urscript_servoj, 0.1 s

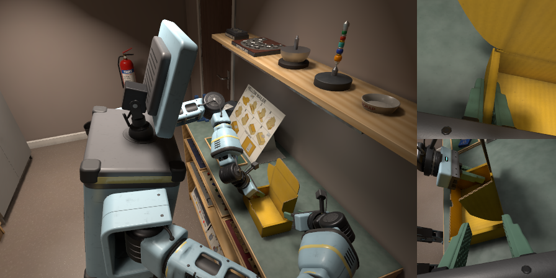R joints 96 51 -91 89 135 -57 -64, 506 -160 126, -4 79 -61, 99 -5 -13, 44. L joints 111 15 -126 112 36 -71 118, 493 58 22, 69 0 -73, -3 -100 -3, 9. Torso joints 488. Base. Camera 79 -664 848, 21 81 -55, 96 -27 -3
servoj([1.6788, 0.8865, -1.5897, 1.5513, 2.3578, -1.0021, -1.1144]) # right
rq_move(152) # right
servoj([1.9390, 0.2531, -2.2011, 1.9565, 0.6317, -1.2321, 2.0525]) # left
rq_move(234) # left
set_torso([0.488])
set_base([0.000, 0.000, 0.0000])

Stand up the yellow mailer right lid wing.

servoj([1.7325, 0.9112, -1.6469, 1.6330, 2.3034, -0.9592, -1.0641]) # right
servoj([1.9239, 0.2296, -2.2208, 1.9429, 0.6048, -1.2710, 2.0698]) # left
rq_move(253) # left
set_torso([0.486])
